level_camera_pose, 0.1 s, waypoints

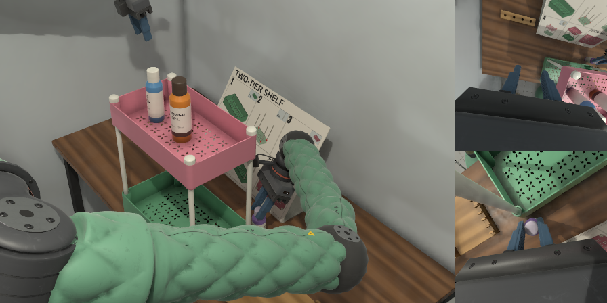R 84 1063 1161, -44 89 -15, -32 0 95, 25. L -228 706 1482, 18 98 13, 59 0 -81, 40. Base. Camera 1879, 0 60 80, 100 0 0
R521766540456589485468500595025 L443677621518598513559500419040 B500500500

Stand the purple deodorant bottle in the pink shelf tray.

R526743543456589485469500595000 L443677621517598512558500419040
